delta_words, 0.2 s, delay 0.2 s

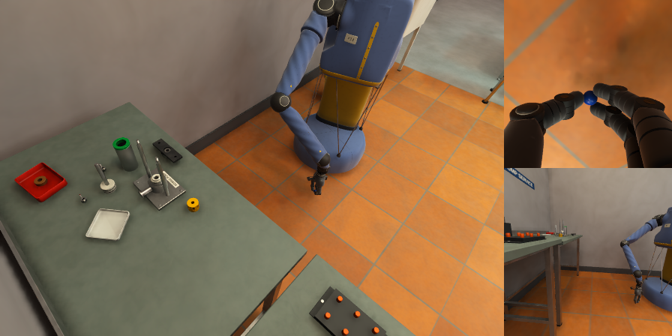R 502 1613 1207, 1 100 0, -8 0 100, 10, tips 0 -17 176, 15 16 178, -15 14 178. Base. Camera 1697, 3 76 65, 100 -4 0

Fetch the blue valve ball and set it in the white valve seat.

R left 1 up 100 cw 5 close 10t500507497i500494498m500496499 B500500500
